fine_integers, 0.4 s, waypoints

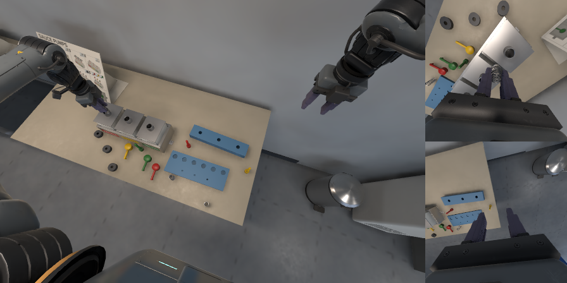R 570 -180 459, 1 0 -100, -2 -100 0, 46. L 444 629 236, 1 -1 -100, 87 50 0, 22. Base. Head 19 69. Camera 213 18 868, 34 12 -93, 32 -95 0
56974,-18018,45923,-31395,263,-89,4552,44400,62905,23588,15711,27117,-48,2183,0,0,0,3303,11975

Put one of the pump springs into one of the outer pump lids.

57015,-18012,45893,-31397,262,-82,4552,45316,67602,22458,15712,27242,1,1365,-17,-33,-2,3291,11952
